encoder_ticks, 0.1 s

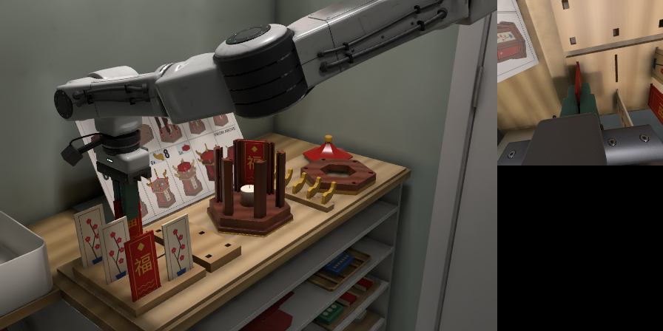R joints -69 71 94 63 -74 -78 94, 812 306 97, 0 0 -100, -100 0 0, 6. Torso joints 522. Base. Camera 91 784 527, 62 -69 -38, -75 -66 -1
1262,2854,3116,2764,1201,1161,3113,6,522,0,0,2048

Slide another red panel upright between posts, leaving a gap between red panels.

1260,2857,3114,2769,1200,1158,3111,0,522,0,0,2048
